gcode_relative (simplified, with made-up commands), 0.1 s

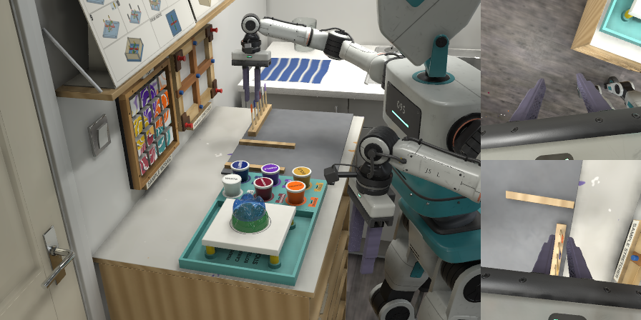R 423 -604 150, 5 9 -99, 90 -44 0, 24. L 383 359 176, 10 0 -100, 0 -100 0, 64. Base. Camera 758 1278 953, -13 -87 -48, -98 18 -6

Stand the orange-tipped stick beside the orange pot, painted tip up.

T1 G91 G1 X0.1 Y0.0 Z-9.1
